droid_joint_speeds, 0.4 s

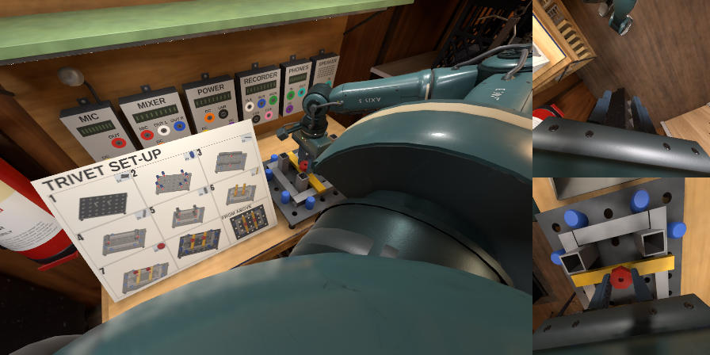R joints 73 101 -93 116 -96 71 -54, 289 -477 103, 0 0 -100, 94 -34 0, 34. L joints 57 89 -50 142 -85 94 80, 272 309 217, 1 -1 -100, -45 89 -1, 36. Torso joints 464. Base. Head -49 48. Camera 81 -59 550, 44 -50 -74, -75 -66 0

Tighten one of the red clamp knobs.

[-0.03, 0.00, 0.03, 0.01, 0.00, -0.01, 0.83, 1.00, 0.00, 0.00, 0.00, 0.00, 0.00, 0.00, 0.00, 0.67, 0.000, 0.000, 0.000, 0.000, 0.00, 0.00]
